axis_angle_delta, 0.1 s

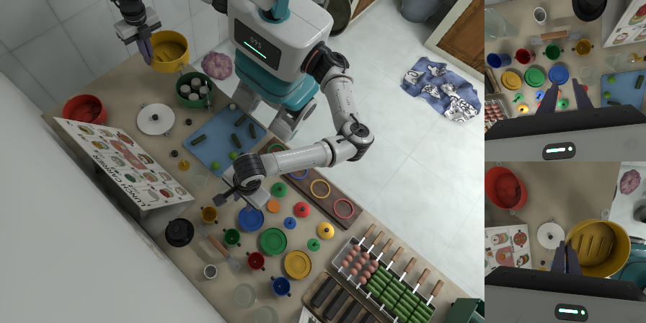R 413 -248 250, 1 -1 -100, -100 9 -1, 5. L 540 319 178, 0 0 -100, 0 -100 0, 36. Base. Camera 750 466 1045, -32 -26 -91, -69 73 4

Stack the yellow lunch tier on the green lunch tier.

right position: -2.7 4.1 -0.4; rotation: 0.59 0.79 0.14 0.8; gripper: 0.0
left position: 0.0 0.0 0.0
base: 0.0 0.0 0.0
